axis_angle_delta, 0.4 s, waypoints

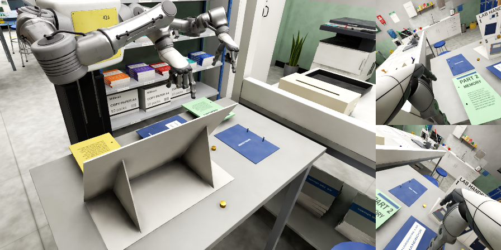R 585 -11 206, 0 5 -100, 99 -17 -1, 74, tips 9 -10 133, 17 112 134, 7 47 81, -11 43 72. L 564 342 196, -4 -22 -97, -99 10 1, 74, tips 9 10 133, 16 -112 134, 6 -47 81, -11 -43 71. Base. Camera 1054 -636 565, -48 69 -55, 81 59 4

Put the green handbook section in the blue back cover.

right position: -4.2 11.5 -11.4; rotation: 0.27 -0.10 -0.96 6.8; gripper: 7.4; thumb: 0.0 0.0 0.0; middle: 0.0 0.0 0.0; ring: 0.1 0.0 0.0
left position: 1.1 -3.5 -10.5; rotation: -0.89 0.13 -0.43 9.2; gripper: 7.3; thumb: 0.0 0.0 0.0; index: 0.0 0.0 0.1; middle: 0.0 0.0 0.0; ring: 0.1 0.0 0.0
base: 0.0 0.0 0.0
